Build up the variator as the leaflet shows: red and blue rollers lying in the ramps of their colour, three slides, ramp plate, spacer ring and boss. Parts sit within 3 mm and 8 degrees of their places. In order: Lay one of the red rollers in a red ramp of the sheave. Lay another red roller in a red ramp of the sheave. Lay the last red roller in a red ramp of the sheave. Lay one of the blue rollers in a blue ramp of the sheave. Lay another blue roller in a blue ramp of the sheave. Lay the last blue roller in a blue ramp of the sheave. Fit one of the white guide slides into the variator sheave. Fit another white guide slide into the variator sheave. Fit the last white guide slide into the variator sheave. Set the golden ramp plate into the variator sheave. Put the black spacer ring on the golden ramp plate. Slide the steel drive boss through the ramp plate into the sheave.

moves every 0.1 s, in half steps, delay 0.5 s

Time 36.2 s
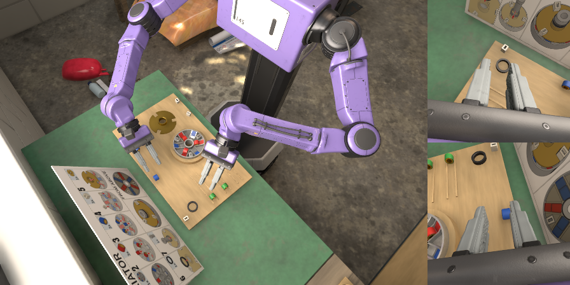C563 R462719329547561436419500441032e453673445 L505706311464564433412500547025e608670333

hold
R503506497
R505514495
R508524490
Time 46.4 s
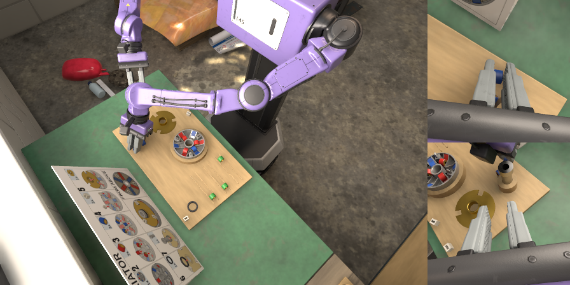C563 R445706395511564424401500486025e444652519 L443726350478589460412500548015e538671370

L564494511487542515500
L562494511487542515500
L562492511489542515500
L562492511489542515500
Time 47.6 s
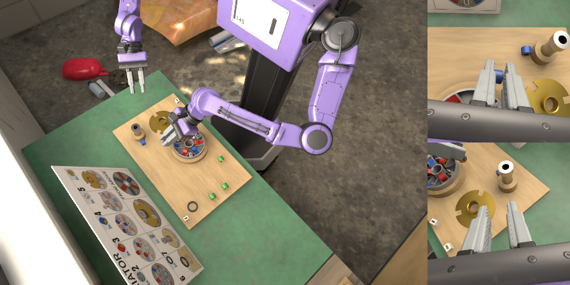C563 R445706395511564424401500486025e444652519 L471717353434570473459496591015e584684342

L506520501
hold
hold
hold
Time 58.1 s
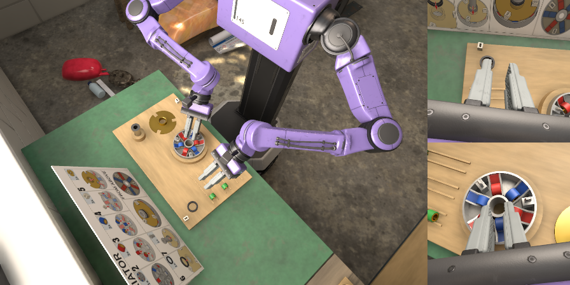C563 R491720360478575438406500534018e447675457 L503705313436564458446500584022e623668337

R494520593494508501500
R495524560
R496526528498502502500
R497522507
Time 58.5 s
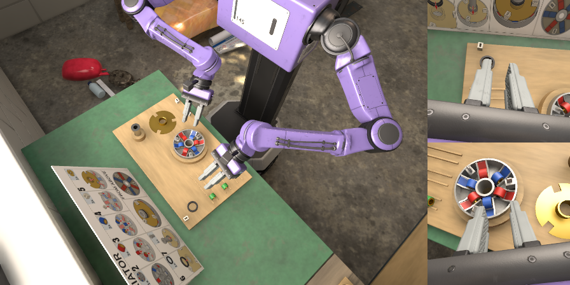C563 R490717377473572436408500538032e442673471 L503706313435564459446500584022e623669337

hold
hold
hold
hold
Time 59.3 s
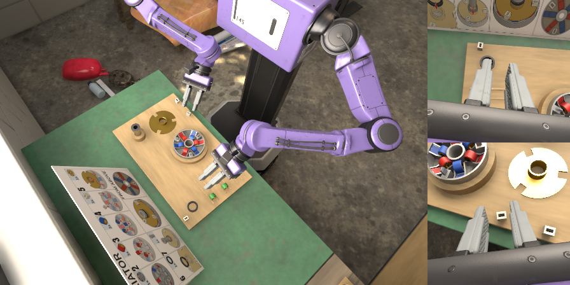C563 R489723392470569435409500542032e441674481 L504705313436564458446500584022e623669337

R494530489
R494526491500502500500
R497516495
hold
hold
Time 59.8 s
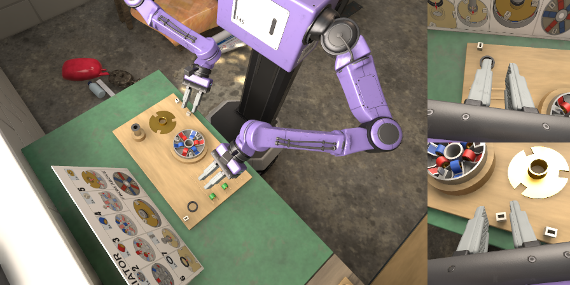C563 R488725391469569435410500543032e442675480 L503705313436564458446500584022e623669337

R500500500500500498480
hold
hold
hold
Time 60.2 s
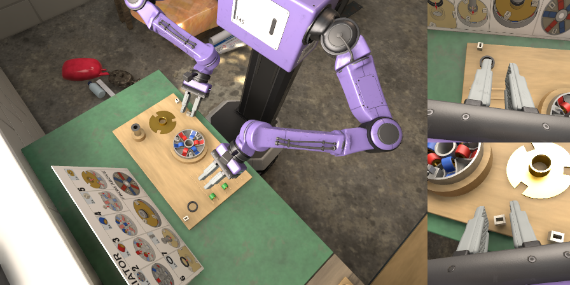C563 R487729389468569436410499544032e443677479 L503705313436564458446500584022e623669337

hold
hold
R500490500
R500476498
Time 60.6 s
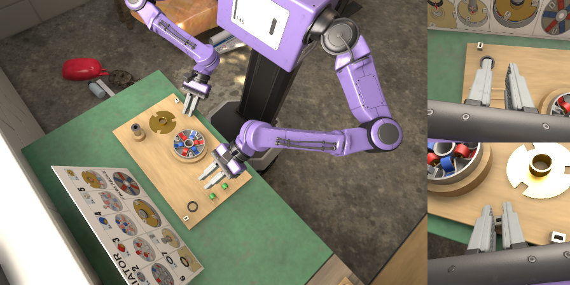C563 R487730389468570435410500544015e443677479 L503705313436564458446500584022e623669337

R497454488
R492438473500498502500e492480483
R485440442500494502500
R477452413500490500500
R472466391500490500500
R471474386500488500500
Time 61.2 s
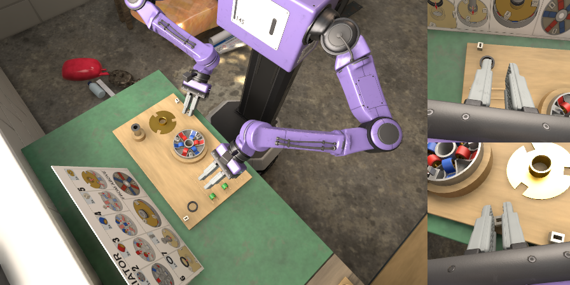C563 R487728389469570436410500544015e442676479 L503705313436564458446500584022e623669337

R472480391500488500500
R475488405498490498500
R484504436498494498500
R490516465
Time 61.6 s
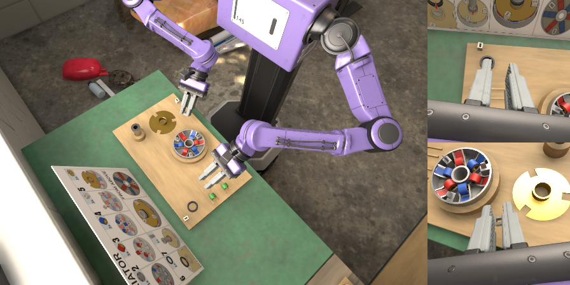C563 R485719381470570435409500542015e441673475 L504705313436564458446500584022e623668337

R497516488
hold
R500504500
R500502500
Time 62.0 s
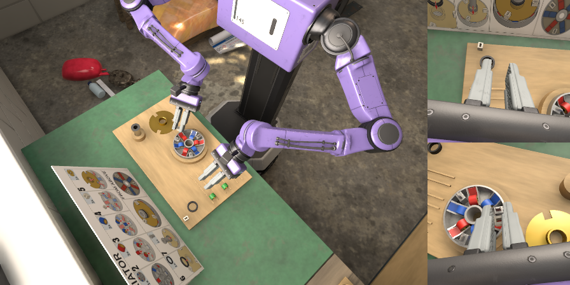C563 R479715361475570433406500535015e443671464 L504705313436564458446500584022e623668337

hold
hold
R500502500
R500506500e502508502
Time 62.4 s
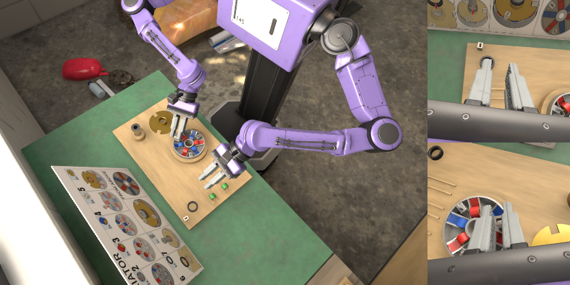C563 R479717358475569432406500535015e444672463 L503705313436564458446500584022e623668337

R500510500e504510501
R500512500e504510501
R500512500e504508501
R500514500
R500514500
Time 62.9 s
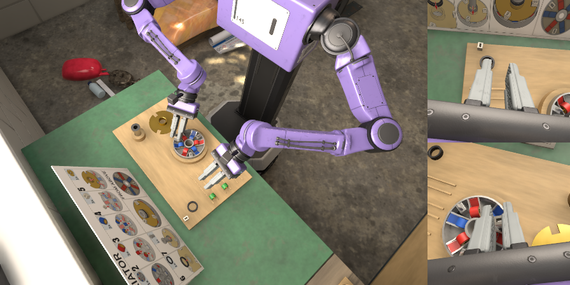C563 R479718358475569432406500535015e444672463 L503705313436564458446500584022e623668337

R500512500
R500508500
hold
hold
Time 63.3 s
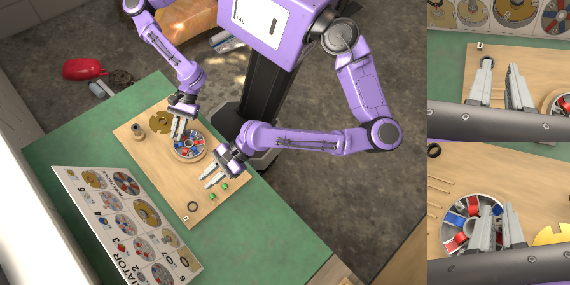C563 R479720358475569432406500535015e444674464 L504705313436564458446500584022e623668337

hold
hold
hold
hold
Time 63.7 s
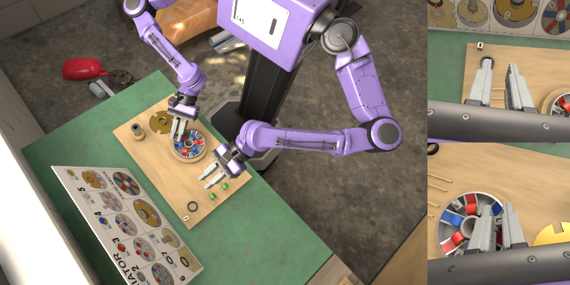C563 R479722358475569432406500535015e445675464 L504705313436564458446500584022e623668337

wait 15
R500502500500500500506
hold
hold
hold
R500496500 L500500498
R500486500 L496504493
R500472500 L490512484500500500508
R493448504 L481524467
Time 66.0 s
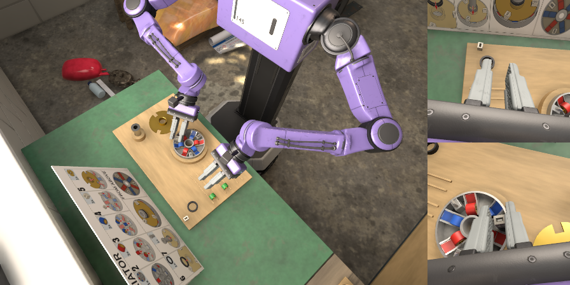C563 R479722358475569432406500535021e445675464 L503705313436564458446500584022e623668337

R482426510 L471536451498498500500
R459418527500504500500 L461546435498500502500
R436426543498506502500 L457554423497500503500e449536501
R412450558498510502500 L457556425
R400470567497510503500e477478603 L461554435497500503500
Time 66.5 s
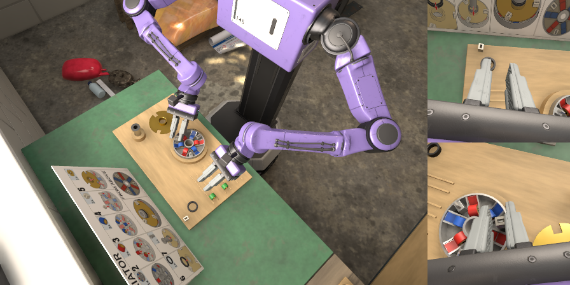C563 R479719358475569432406500534021e444674464 L503707312436564458446500584030e622669337

R392486570496512501500e485482612 L470544455
R391492573496512501500e492478614 L480534476
R391494573496512501500e499474611 L492520490
R391492573497512503500e505470607 L497508497
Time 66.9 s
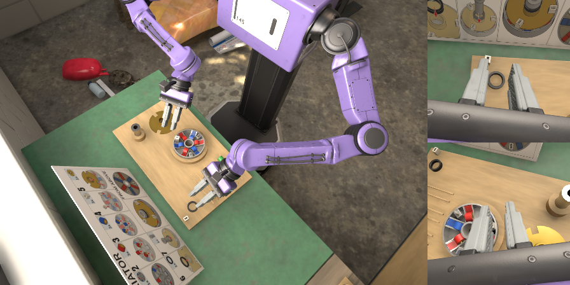C563 R471706363473569432407500537021e440667468 L496715301435563458446500584030e616673336

R391494575498512502500
R393494572497512503500
R398498569496510501500 L500500500
R411502560496508501500
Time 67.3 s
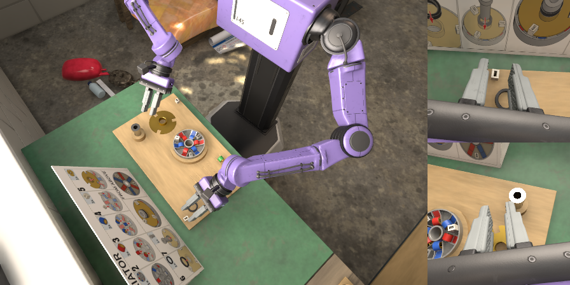C563 R454703375468567433410500543021e437663486 L491722293434562457446500584030e608677337

R439512542498506500500
R468522521
R487520507
R496512501
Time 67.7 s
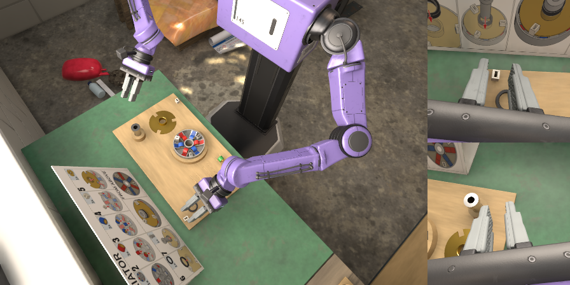C563 R436702388463565434413500549021e439658504 L491723293434562457446500584030e608678337

R500504500
hold
hold
hold
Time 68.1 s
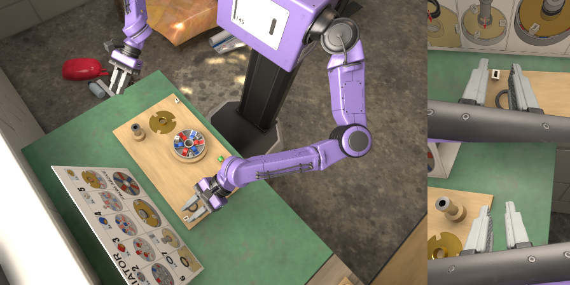C563 R426705394461564434414500551021e442654513 L491723293434562457445500584030e608678337

L498506498
L495514495
L490524494500498500500
L488530492
L488530492
L492526493
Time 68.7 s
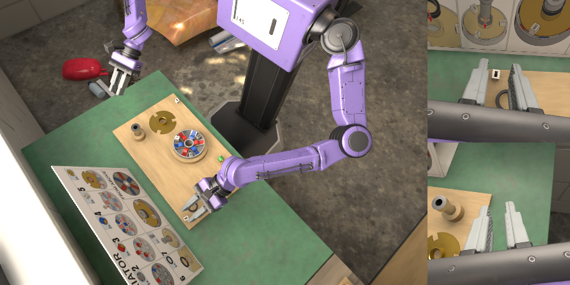C563 R426706395461564434414500552021e442654513 L491723293434562457445500584030e608678337

L495516495
L498508498
hold
L500500500500500500480
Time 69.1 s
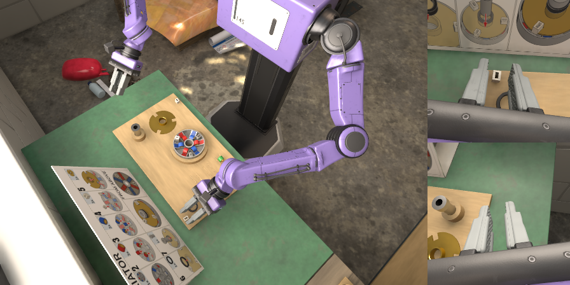C563 R426706394461564434414500552021e442654513 L489726292435562457445500584030e606679338

hold
hold
hold
hold
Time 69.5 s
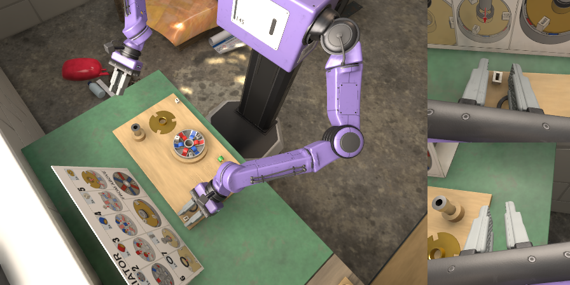C563 R426705394461564434414500551021e441654513 L488729291435562457445500583030e604681338

L500500500500500500497
L500500500500500500507
hold
hold
hold
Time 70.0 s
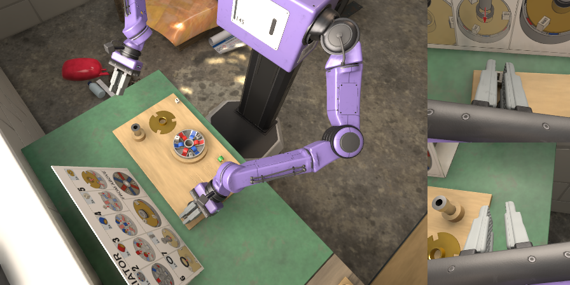C563 R426706394461564434414500551021e441654513 L488729291435562457445500583012e604681338

hold
L500486500
L501472504
L504450520500498500500
L505438542
L508444576500496500500
L510464604500496500500e526504507
L513480624500494500500
L512488632500494500500
L513490634502494500500
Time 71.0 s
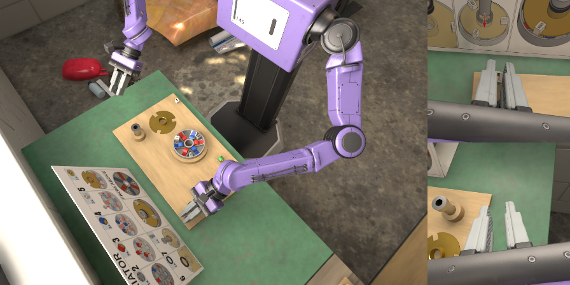C563 R426706394461564434414500551021e441654513 L489724293435562456444500583012e606678337

L513490634502494500500
L513490636500494500500e488524513
L513490636500494500500
L513490636500494500500
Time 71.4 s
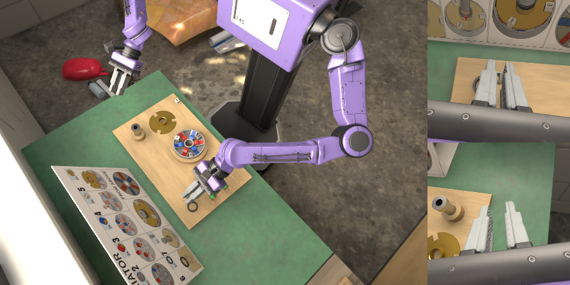C563 R426705394461564434414500551021e442654513 L490718307436562455443500582012e609679338

L513492634500492500500
L511494627
L510498614500494500500e451532519
L507510580
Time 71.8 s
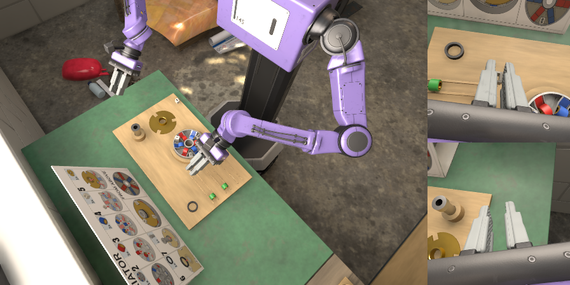C563 R426706394461564434414500551021e442654513 L493716330437562453440500580012e610681339

L506522546
L502520518
hold
L500504502
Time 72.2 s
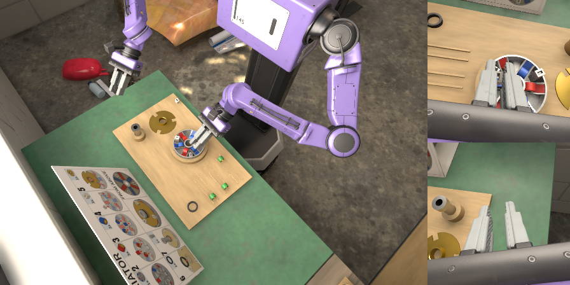C563 R426706394461564434414500552021e441654513 L495715352439562450437500578012e604685341

hold
hold
hold
L500502500
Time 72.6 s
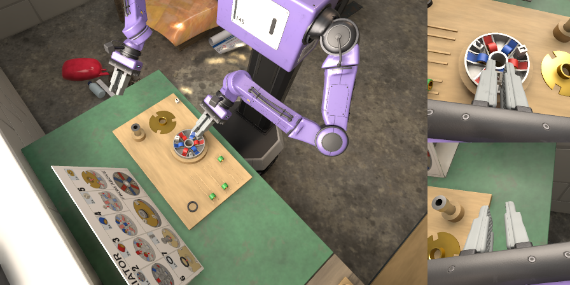C563 R426706395461564434414500551021e441654513 L496717362440562449435500576012e600689344

L502506500
L502510500
L502512500
L500512500
L500514500
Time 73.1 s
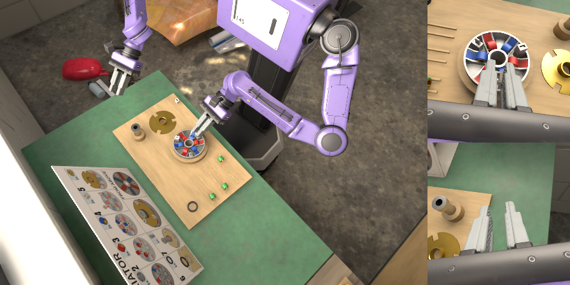C563 R426706394461564434414500551021e441654513 L497718362440562449436500577012e600690344

L500514500
L500512500
hold
hold
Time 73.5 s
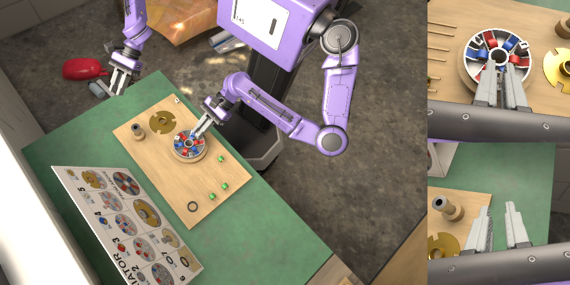C563 R426706394461564434414500551021e442654513 L497719362440562449436500577012e600690345

hold
L500500500500500500510
L500500500500500500506
hold
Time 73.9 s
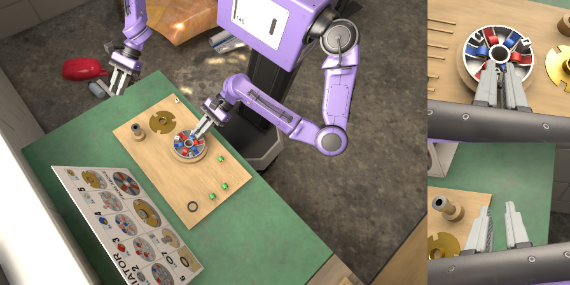C563 R426706394461564434414500551021e442654513 L497721362440562449436500576012e600690345

hold
L500498500
L500488500
L499476504
L491468524502500500500
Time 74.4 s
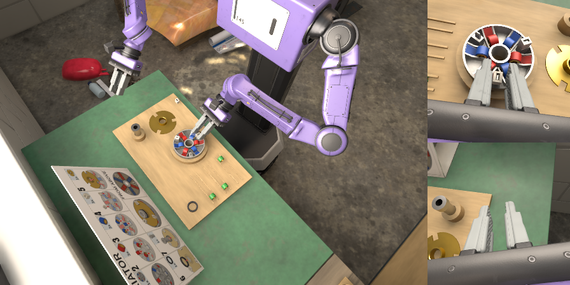C563 R426706394461564434414500551021e442654513 L497722362440562449436500576018e600690345

L480466549502500498514
L466478579e416518520
L456494600502498498500e397526537
L451506613503498497500e388526549
L450510619503498497500e386520558
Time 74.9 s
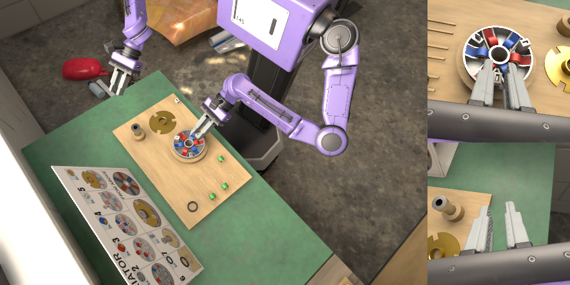C563 R426706394461564434414500551021e442654513 L497720362440562449436500577018e600690345

L450510619503500497500e389514565
L450510619503500497500e397510571
L452512611503500497500e409506573
L458516597e427506571
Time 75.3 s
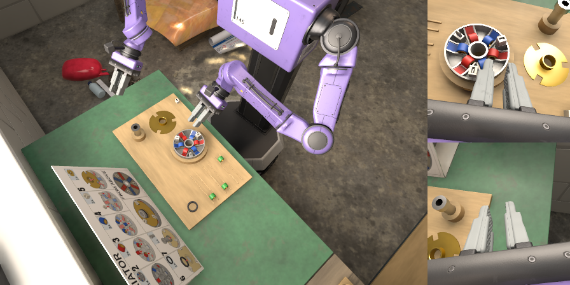C563 R426706394461564434414500552021e441654513 L492716374441563450435500576018e588692347

L468522562502500498500
L480526529
L489520506
hold
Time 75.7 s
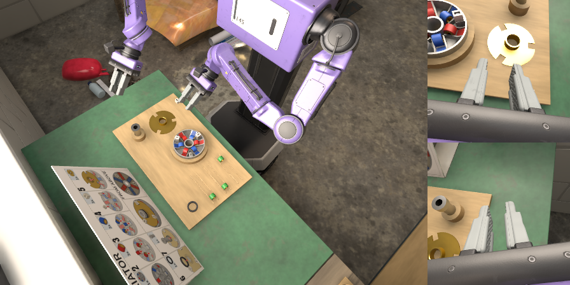C563 R426705394461564434414500552021e441654513 L483718396443565450435500576032e565695361

hold
hold
hold
L500506498
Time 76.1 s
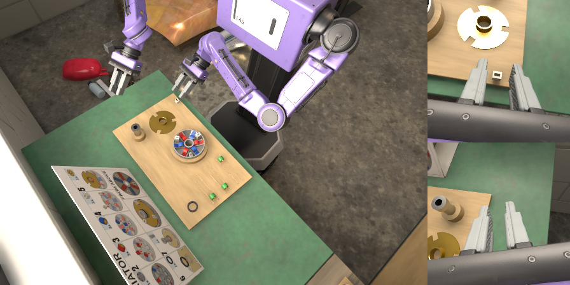C563 R425706395461564434414500552021e441654513 L478721406444566450434501575032e560696368

L497514495
L494524491
L492530490
L490530492
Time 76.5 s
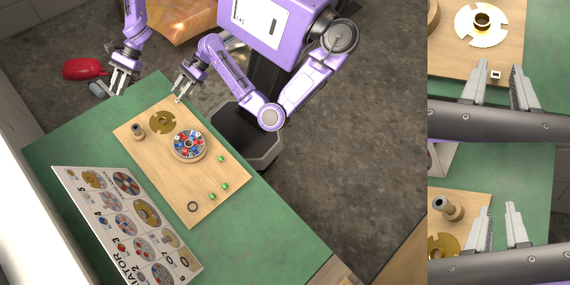C563 R426706394461564434414500551021e442654513 L477723406444566451434500576032e560697368

L492526493
L495516497
hold
hold
